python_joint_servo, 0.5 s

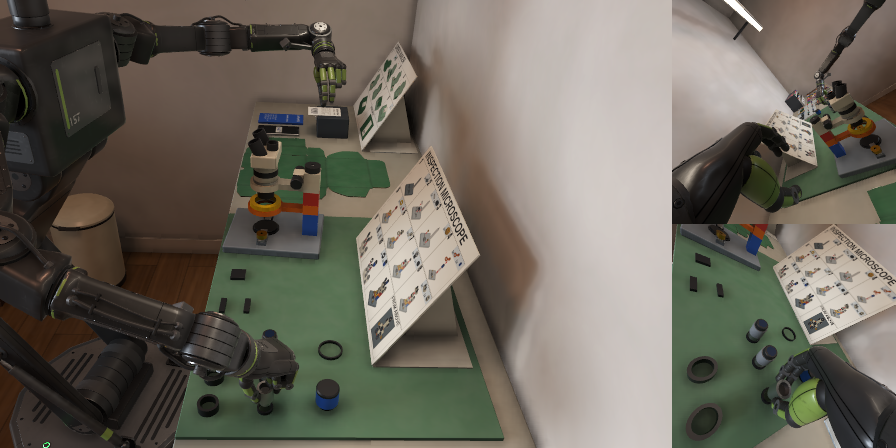R joints 66 51 -83 57 120 -53 -69, 560 -351 57, 0 0 -100, 54 84 0, 21, tips 15 30 124, 24 66 125, 6 65 125, -10 41 57, -21 40 52. L joints 65 67 -56 51 143 -87 -87, 505 433 276, 19 -47 -86, -32 80 -51, 51, tips 15 -14 124, 24 -80 125, 6 -80 125, -10 -41 66, -21 -39 59. Torso joints 437. Base. Camera 735 -935 778, -11 83 -54, 98 17 6
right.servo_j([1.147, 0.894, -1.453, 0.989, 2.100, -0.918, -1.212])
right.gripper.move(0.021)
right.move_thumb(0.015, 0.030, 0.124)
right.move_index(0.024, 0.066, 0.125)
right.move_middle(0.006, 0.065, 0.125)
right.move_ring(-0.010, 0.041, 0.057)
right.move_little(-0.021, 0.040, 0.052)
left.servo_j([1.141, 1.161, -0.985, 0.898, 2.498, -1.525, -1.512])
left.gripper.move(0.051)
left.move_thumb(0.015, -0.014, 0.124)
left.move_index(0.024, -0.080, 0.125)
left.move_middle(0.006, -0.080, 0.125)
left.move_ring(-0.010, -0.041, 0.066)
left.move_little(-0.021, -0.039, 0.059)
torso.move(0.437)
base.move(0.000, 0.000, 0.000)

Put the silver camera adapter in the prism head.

right.servo_j([1.321, 0.966, -1.560, 1.347, 1.974, -0.885, -0.900])
right.gripper.move(0.006)
right.move_thumb(0.017, 0.045, 0.119)
right.move_index(0.023, 0.058, 0.123)
right.move_middle(0.006, 0.058, 0.123)
right.move_ring(-0.011, 0.042, 0.056)
right.move_little(-0.022, 0.042, 0.051)
left.servo_j([1.164, 1.166, -1.034, 0.896, 2.524, -1.517, -1.525])
left.move_middle(0.006, -0.079, 0.125)
torso.move(0.438)
